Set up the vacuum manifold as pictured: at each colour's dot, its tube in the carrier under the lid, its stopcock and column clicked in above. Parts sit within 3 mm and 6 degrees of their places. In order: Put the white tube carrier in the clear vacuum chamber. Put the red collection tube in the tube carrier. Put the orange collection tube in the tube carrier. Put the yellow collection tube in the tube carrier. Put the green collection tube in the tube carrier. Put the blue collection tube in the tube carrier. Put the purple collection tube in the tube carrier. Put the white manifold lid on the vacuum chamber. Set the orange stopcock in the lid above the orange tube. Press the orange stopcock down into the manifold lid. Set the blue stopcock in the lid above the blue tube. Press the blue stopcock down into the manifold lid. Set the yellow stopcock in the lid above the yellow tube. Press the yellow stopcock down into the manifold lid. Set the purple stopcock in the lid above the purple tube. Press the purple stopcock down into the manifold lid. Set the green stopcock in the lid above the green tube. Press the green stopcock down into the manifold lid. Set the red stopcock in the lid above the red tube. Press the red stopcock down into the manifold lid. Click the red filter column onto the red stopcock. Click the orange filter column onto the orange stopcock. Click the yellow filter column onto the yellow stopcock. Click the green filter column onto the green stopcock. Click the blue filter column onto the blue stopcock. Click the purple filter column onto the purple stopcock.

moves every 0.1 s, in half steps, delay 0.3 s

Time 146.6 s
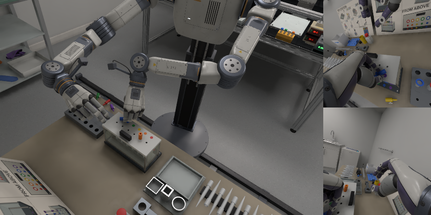C546 R469639367565571474539439431026t515527624i523567625m507567625r490540566l479539559e449619471 L483667392479598498494500600003t515468624i516444626m506456571r490460563l479461557e575615408

hold
R497500508498500494500 L502490498502504502500
R496500522495500486500 L506468495504508504500e524484480
R497510536490500473500 L508450481509520511500e545476466
R500526548485500461500 L507444464516534519500
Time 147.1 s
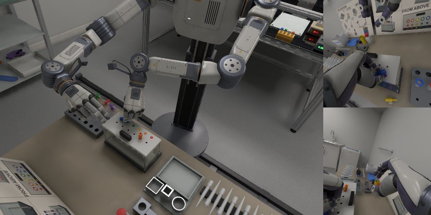C546 R469639367565571474539439431026t515527624i523567625m507567625r490540566l479539559e449619471 L483667392479598498494500600003t515468624i516443626m506456568r490459560l479460555e575615408

R502542550482500454500 L504450448524546524500
R506550549480500450500 L501456438528550524500
R513548537483500457500e557564509 L499464436524544520500
R518540526489500467500e556552499 L499474444519532516500
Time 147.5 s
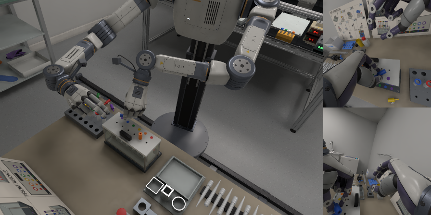C546 R468640373576557470528429435026t515527624i523567625m507567625r490540566l479539559e450626477 L484659389473596508507494600003t515468624i516444626m506456567r490459560l479460555e583612403

R517526513493500481500e541530493 L499482462511520511500
Re518512495 Lt501492498i501509497m500500499r499499499l500499499
R504502502 Lt501490497i502511496m500500498r499499498l500499498
R502500500500498500500 Lt501489497i502512496m500500497
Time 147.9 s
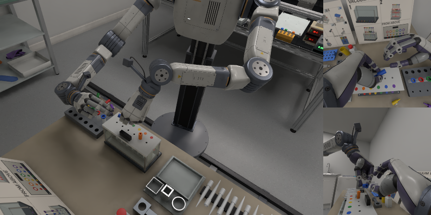C546 R471648380589530464505417444026t515527624i523567625m507567625r490540566l479539559e459639480 L484651378467589532537481591003t515468624i516444626m506456567r490459560l479460555e592610398

Lt502488497r500499498l500499498
hold
Lm500499498r500499498
hold
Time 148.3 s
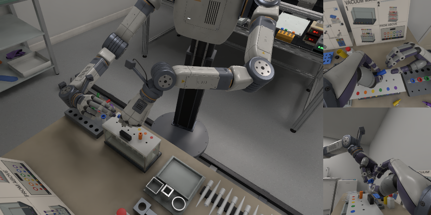C546 R473650381590526464502416445026t515527624i523567625m507567625r490540566l479539559e462640479 L484650376466587535541480589003t515468624i516444626m506456566r490458559l478459553e593609398

R506500498t500505500i500496500m500495500
R520502496498502498500
R529506494t500505500i500496500m500495500
R529506492t500504500i500495500m500495500
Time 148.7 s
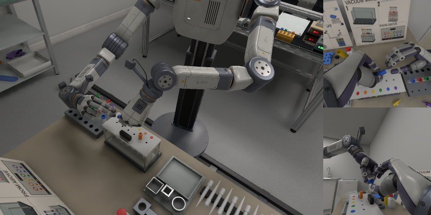C546 R473650381590526464503416445026t515527624i523567625m507567625r490540566l479539559e462640479 L484650376466587535541480589003t515467624i516444626m506455563r490457557l478458552e593609398

R521504494t500504500m500495500
Rt500504500i500495500m500495500
Rt500502500i500495500m500495500
Rt500499500i500495500m499500500 L498500500
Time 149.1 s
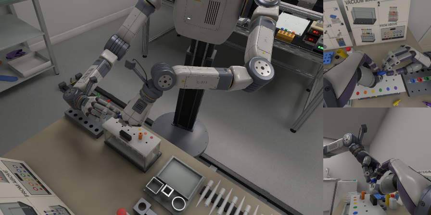C546 R477650380590525463501416446015t515532624i523562625m507561625r490540566l479539559e464642479 L484650376466587535541480589003t515467624i516444626m506455563r490457556l478458552e593609398

Ri500495500
Ri500495500
Rt500504499i500499499m500498499
Rt501509498i499498499m500496499r500501498l500500499
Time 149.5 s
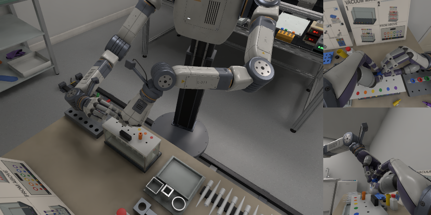C546 R478651380590525463501416446009t515533625i524556626m506557626r490540566l479539559e465643479 L484650376466587535541480589003t515467624i516444626m506455563r490457556l478458552e593609398

Rt501508498r500500497l501500497
Ri499498499r500500497
Ri499496498m500495498r500500497l501501497
Rt500507498m500494497r500500497l501501497
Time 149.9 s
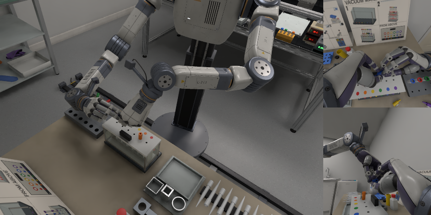C546 R478651380590525463501416446007t515534624i524554625m506558625r490540566l478539559e465643479 L484650376466587535541480589003t515467624i516444626m506455563r490457556l478458552e592609398

Rr500500497
Rt500508498r500500497l500500498 Lt501491498i502509497l500500499
Rm500495498r500501497l500500498 Lt500497499i500503499l500500499
Lt500501500i500499500l500500501
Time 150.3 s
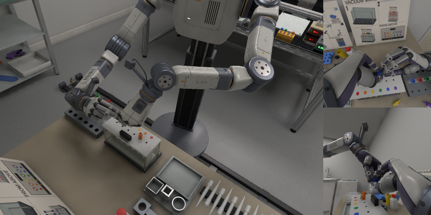C546 R478651380590525463501416446005t515535624i523554625m506557625r490540562l479540555e465643479 L484650376466587535541480589003t515467624i516444626m506455563r490457556l478458552e592609398

Lt500503500i499497500l500500501
Rr500501498l500501499 Lt500505500i499495500
Lt500508500i499489499m500502503r500500503l501502502
Lt500506500i499492500m500501503r500501504l501501502
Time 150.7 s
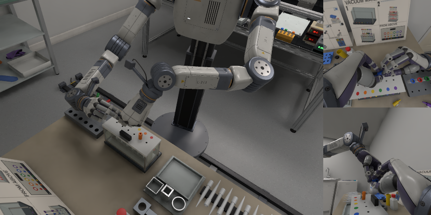C546 R478651380590525463501416446005t515535624i523553625m506557625r490541558l479540553e465643479 L484650376466587535541480589005t515468624i516443626m506455563r490457556l478458551e592609398

Ri500498500r499501499l500501499 Lt501500500i500495500m500501507r500503505l501502505
Lt500497500m500500504r500502505
Lr500501505l500500503
Lm500500502r500499503l500500502
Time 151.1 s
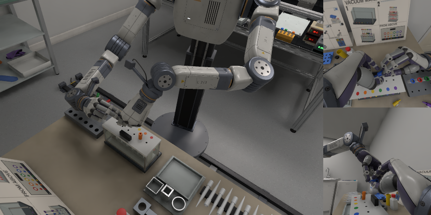C546 R478651380590525463501416446005t515535624i523553625m506557625r490542557l479541552e465643479 L484650376466587535541480589015t515476624i515434625m506456565r490458559l478460553e592609398

Lm500500502r500500502
Lm500500502l501501502
Lm500500502r500500501
R494498503504502504500 L504490496m500500502
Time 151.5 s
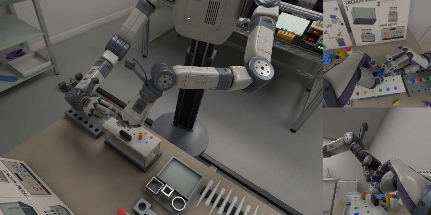C546 R478651380590525463501416446005t515535624i524553625m506557625r490542556l478542551e465643479 L484650376466587535541480589013t515473624i515433626m506457570r490460565l478460558e592609398

R483496511507506513500 L513470489m500500502
R481496516514512527500 L528450476495506494500m500500502
R495498516520518544500 L545436466483520485500
R509498513526522554500e435482585 L560434455472532476500
R517500509529524557500t500509497m500493497r500501500e424458572 L570442452464536473500e536438479
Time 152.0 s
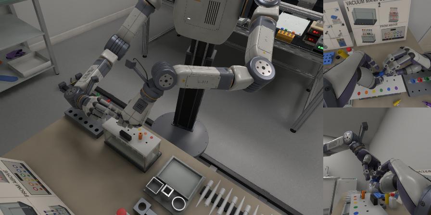C546 R477651380588529463503417444005t515535624i524553625m506557625r490542556l478542551e463643482 L485648375466587535541480589013t515473624i515433626m506457573r490460566l479461559e593608397

R520502506534524555500t500511497i499497499 L576456450462536475500e550450482
R520504504534524553500t500512496i499497498m499492496 L580470450462538477500e559464487
R518504503534524549500 L572490456465532481500e553478490
R518504503536522547500t499510497e454418478 L551512468477522488500
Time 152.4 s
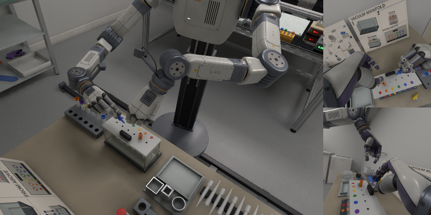C546 R477652383567563460520433429005t515535624i524553625m506557625r490542556l478542551e451639497 L496636366484596524554489583013t515473624i515433626m506457574r490460566l479461559e599598393

R516506501538522545500t499511496 L530524480486512495500
R512508497540524545500 L513518491494506498500
R510510495541526543500t499510497i500498500
R508510495535522535500
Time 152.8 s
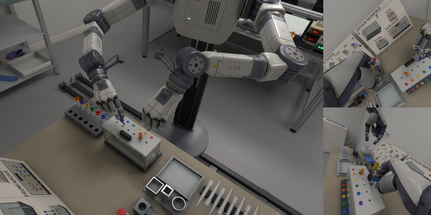C546 R480654384535589472527461412004t515536624i523553624m505557625r490543556l478542551e438622498 L511633357499600503570499571013t515473624i515433626m506457574r490460566l479461559e609593391

R506510497526516524500
Rt499508497i500499499m500493497
R502502500506502504500t498507497m500494497
Rt498507498
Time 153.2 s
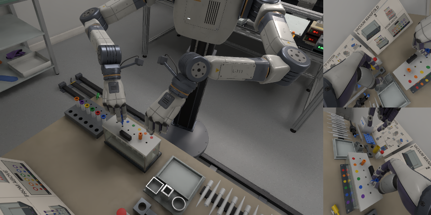C546 R481656384505600494518493402004t515536624i524553625m505557625r490543556l478542551e439617486 L512636355500600500572500569013t515473624i515433626m506457574r490460566l479461559e611594391

hold
hold
R502502502496500504500
R506504504491500509500
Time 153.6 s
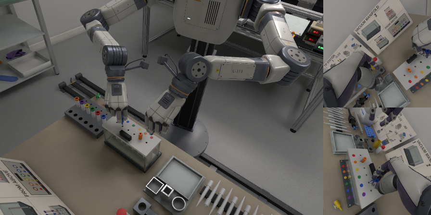C546 R481657385500600501515501401004t515536624i524553624m505557625r490543556l478542551e441616482 L512636355500600500572500569013t515473624i515433626m506457574r490460566l479461559e611594391

R508506505491498509500i500500501
R504508502
R500510500500500502500
R500512500
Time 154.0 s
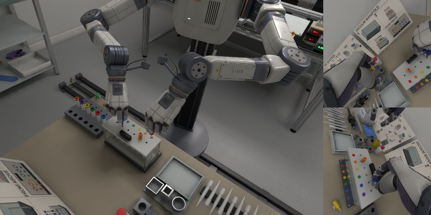C546 R481657385497600498515498401005t515536624i524553624m505557625r490543556l478542551e441617483 L512636355500600500572500569013t515473624i515433626m506457574r490460566l479461559e611594391

R500512500
R500512500
R500500500t499509497i499499499m500493497
hold
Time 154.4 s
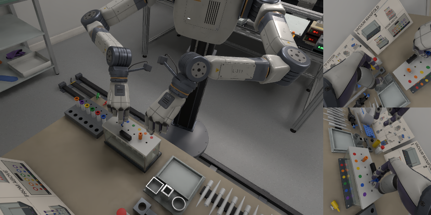C546 R482659385494600496516497401005t515536624i524553625m505557625r490543556l478542551e441618483 L512636355500600500572500569013t515473624i515433626m506457574r490460566l479461559e611594391

hold
hold
hold
hold
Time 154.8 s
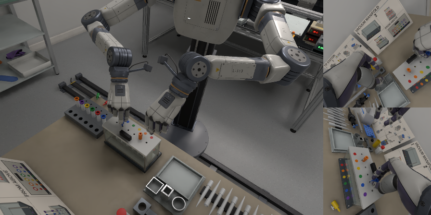C546 R482659385494600496516497401004t515536624i523553625m505557625r490543556l478542551e441618483 L512636355500600500572500569013t515473624i515433626m506457574r490460566l479461559e611594391

Rt498507498
R500504500
R500508500
R500510500
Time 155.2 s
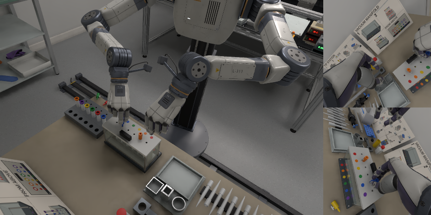C546 R482659385494600496516497401004t515536624i523553625m505557625r490543556l478542551e441618483 L512636355500600500572500569013t515473624i515433626m506457574r490460566l479461559e611594391

R500510500
R500512502
R500512502
R500508500
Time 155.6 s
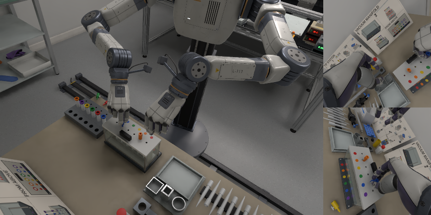C546 R482661385495600496516497401005t514536624i523553625m505557625r490543556l478542551e441618483 L512636355500600500572500569013t515473624i515433626m506457574r490460566l479461559e611594391

hold
hold
hold
Rt499505498m500496498
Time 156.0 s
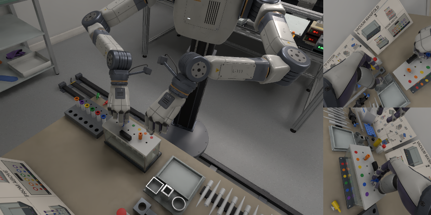C546 R482663385494600496516497401005t514536624i523553625m505557625r490543556l478542551e441619484 L512636355500600500572500569013t515473624i515433626m506457574r490460566l479461559e611594391

R500502500t500501500i500499500m500499500
R498498500t500498500i500502500m500502500
R494494500t500496500i500504500m500504500
R494482500t500496500i500505500m500504500
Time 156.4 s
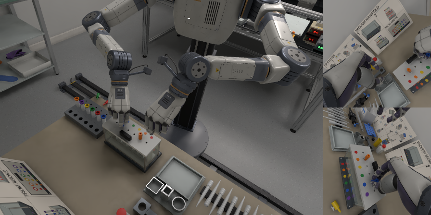C546 R482663385494600496516497401005t514535624i523553625m505558625r490543556l478542551e442619484 L512636355500600500572500569013t515473624i515433626m506457574r490460566l479461559e611594391

R498476498m500503500
R501480486t500499500i500504500m500501500r500499501l500499501
R504490474r500500503
R504502476i500503501r500500504l501498505
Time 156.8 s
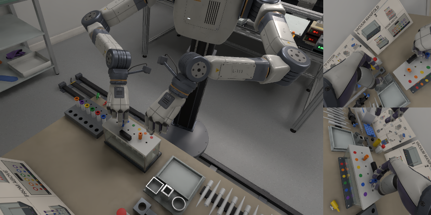C546 R481661385494600496516497401013t514531624i523557625m505562625r490543556l478542551e441619484 L512636355500600500572500569013t515473624i515433626m506457574r490460566l479461559e611594391

R503510486m501500500r500499503l501499504
R498516500i500501500r500497504
R497520508r500498504l500500502
R495526512t501500500r500499505
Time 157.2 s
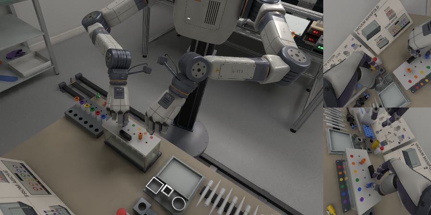C546 R482659381495600497516497401016t514531624i523561625m505562625r490543560l478540554e442618480 L512636355500600500572500569013t515473624i515433626m506457574r490460566l479461559e611594391

R493530509r500500502l500500502
R494530505r500500502
R496528502t501496502l500500502
R498516496t501494502
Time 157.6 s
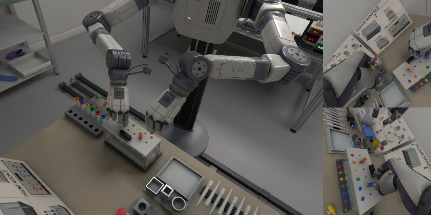C546 R482660382494600495516496401013t514534623i523562625m506562625r490540565l478540557e443618481 L513635356500600500572500569013t515473624i515433626m506457574r490460566l479461559e611594391

R501504490t501493502
R503496490t501493502
R502490494t501494502
R502490498
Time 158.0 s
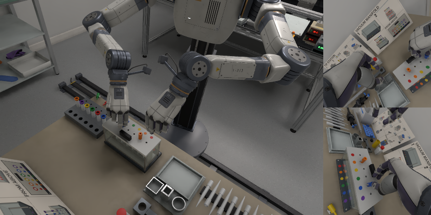C546 R482660382494600496516497401013t515534623i523562625m506562625r490540566l478540559e442619481 L513635356500600500572500569013t515473624i515433626m506457574r490460566l479461559e611594391

Rt500501500l501499500
Rt500503499
hold
hold
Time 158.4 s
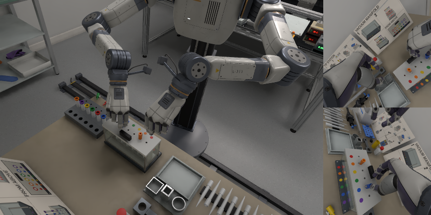C546 R482659381494600497516497401019t516528626i523562625m506562625r490540566l478540559e443618480 L512636355500600500572500569013t515473624i515433626m506457574r490460566l479461559e611594391

Rt499501500l500500501
R500498500i500501500
R500484502
R500468500
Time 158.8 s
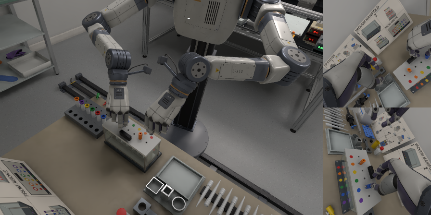C546 R482659381494600496516497401016t516531625i523562625m506562625r490540566l479539559e443618480 L512636355500600500572500569013t515473624i515433626m506457574r490460566l479461559e611594391

R500454500
R500450500
R500454500
R500462500
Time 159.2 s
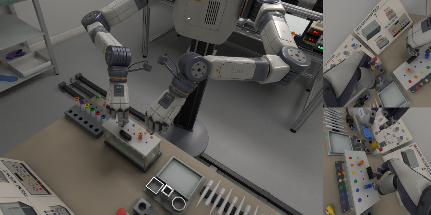C546 R482655381494600496516497401016t515531625i523563625m506562625r490540566l479539560e442617480 L512636355500600500572500569013t515473624i515433626m506457574r490460566l479461559e611594391

R500476500
hold
hold
hold
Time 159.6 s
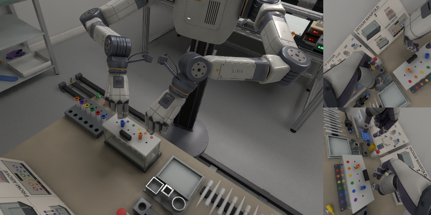C546 R482646381494600496516497401016t515531625i523563625m506562625r490540566l479539560e442613478 L512636355500600500572500569013t515473624i515433626m506457574r490460566l479461559e611594391

Rt500499500i500502501
Rt500490502i500513503m499493494
Rt500474502i498528503m499482476
Rt500463499i496536499m500481459
Rt501467496i493529495m501491459
Ri494516495
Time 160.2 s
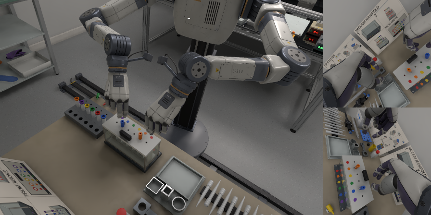C546 R482645381494600496516497401020t515529625i523567626m506561624r490540566l479539560e441613478 L512636355500600500572500569013t515473624i515433626m506457574r490460566l479461559e611594391

Rt500491498m500501490
Rm500500497
Ri499504499
Rm500500499
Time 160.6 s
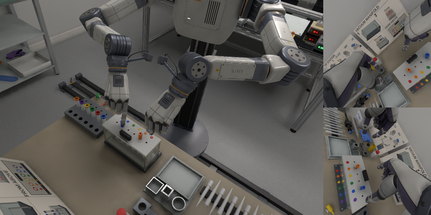C546 R482645381494600496516497401066t515491624i517601625m506544578r490540566l479539560e441613478 L512636355500600500572500569013t515473624i515433626m506457574r490460566l479461559e611594391

Lt500501500i500499500m500500501
Lt500509502i500489502m499499512
Lt500523502i503476502m498488533
Lt500533499i506468499m497459547
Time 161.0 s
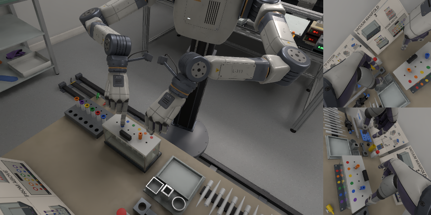C546 R482645381494600496516497401071t515488623i515605624m506544575r490540566l479539560e441613478 L512636355500600500572500569013t515473624i515433626m506457574r490460566l479461559e611594391

Lt500530497i506474497m499446538
Li506484496m502451517
Lm503472502
Li502497499m502488499
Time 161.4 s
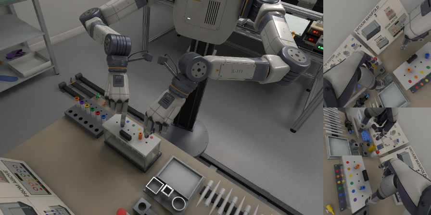C546 R482645381494600496516497401072t515488623i515606624m506544574r490540566l479539560e441613478 L512636355500600500572500569051t515493627i518410628m504445608r490460566l479461559e611594391

hold
hold
hold
hold
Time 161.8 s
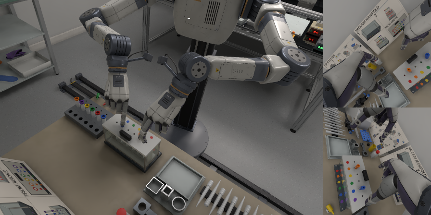C546 R482645381494600496516497401072t515488623i515606624m506544574r490540566l479539560e441613478 L512636355500600500572500569096t515512623i524397625m506395625r490460566l479461559e611594391

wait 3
R503502514t500511502i500483502e493496509
R508506529500502500500e488498519
R513516541500508502500t500514501i500486501
R516526547500512504500t500510500i500490500
R516536549500514504500t500509500i500490500
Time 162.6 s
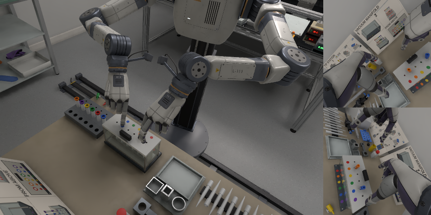C546 R482646381495600496516497401068t515490624i515602625m506544574r490540566l479539560e441613478 L512636355500600500572500569096t515512623i524396625m506394625r490460566l479461559e611594391

R515540543502514504500t500509500i500490500
R513546541502516506500t500509500i500489500
R513548537502516506500t500509500i500488500
R511550537502516506500t500509499i500494499
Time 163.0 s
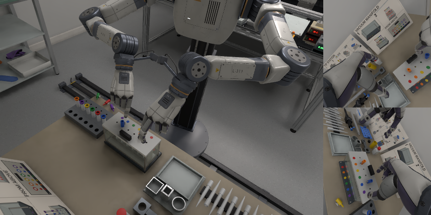C546 R485650390492600496509497400043t515505625i515583626m506544574r490540566l479539560e439615484 L512636355500600500572500569096t515512623i524396625m506394625r490460566l479461559e611594391

R511550533502514506500t500509499i500493499
R512552531502514506500t500510500
R510556529502516504500t500501500i500497500
R508556527502516504500t500504499i500493499m500500498r500500498l500501498
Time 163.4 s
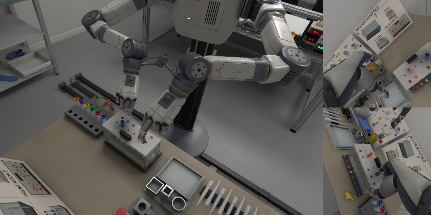C546 R487659398488599498498498400026t515516625i515570626m506543574r490540566l479539560e441620488 L512636355500600500572500569096t515512623i524396625m506394625r490460566l479461559e611594391

R508558525502514506500t500501500i500501500m500501500r500501500l501500500e514524505
R506558521502514506500t500506499i500497499m500500499l500500499
R503560518503516506500t500503501i500502501m500500501r500500501l500500501
R501560514504514504500t500502500i500498500
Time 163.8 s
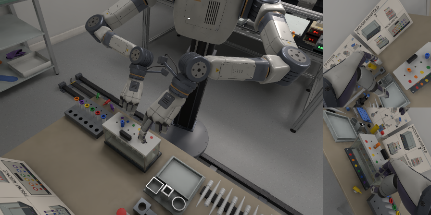C546 R489670404485599501487499401017t515523624i516565625m506543574r490540566l478539559e443627490 L512636355500600500572500569096t515512623i524396625m506394625r490460566l479461559e611594391

R501558510502512504500t500505499i500494499m500500499r500500498l500500499
R500550506t500501500i499501500m500500501r500499500l501500500
R500536504500504502500r500500501
R498520502t500498501r500500501
